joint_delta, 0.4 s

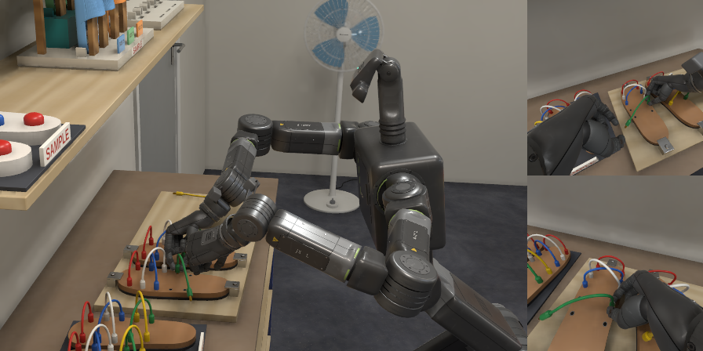R joints 103 0 -97 83 52 -66 116, 566 173 59, 10 46 -88, 98 -22 0, 0, tips 16 38 124, 17 58 125, 7 45 63, -10 43 56, -22 42 51. L joints 83 80 -57 102 106 -65 21, 493 339 151, -7 -47 -88, -99 15 0, 10, tips 15 -30 124, 15 -65 125, 6 -43 74, -10 -41 66, -21 -39 59. Torso joints 193. Base. Camera 469 1746 911, -6 -93 -37, -100 5 3

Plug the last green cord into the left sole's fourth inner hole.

R493503496506492501509500t503527487i504473487m500499501r500500500l501499501 L501499500499500499500499t500501500i500500500m500500500l500500500 B500500500
